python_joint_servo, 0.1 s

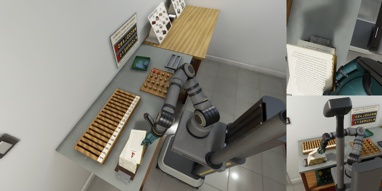R joints 42 61 116 131 114 -71 41, 312 270 177, 47 71 -52, -29 -43 -85, 5, tips 14 30 104, 18 49 104, 4 46 104. Torso joints 573. Base. Camera 202 452 887, 28 -52 -81, -90 -43 -4
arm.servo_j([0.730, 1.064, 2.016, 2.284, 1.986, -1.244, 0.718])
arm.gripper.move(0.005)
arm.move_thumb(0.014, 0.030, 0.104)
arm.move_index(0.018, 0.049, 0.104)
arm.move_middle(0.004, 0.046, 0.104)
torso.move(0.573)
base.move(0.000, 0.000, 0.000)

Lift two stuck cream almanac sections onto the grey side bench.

arm.servo_j([0.731, 1.064, 2.017, 2.286, 1.985, -1.243, 0.719])
arm.gripper.move(0.000)
arm.move_thumb(0.012, 0.046, 0.098)
arm.move_index(0.017, 0.041, 0.101)
arm.move_middle(0.004, 0.041, 0.102)
base.move(0.000, -0.002, 0.000)
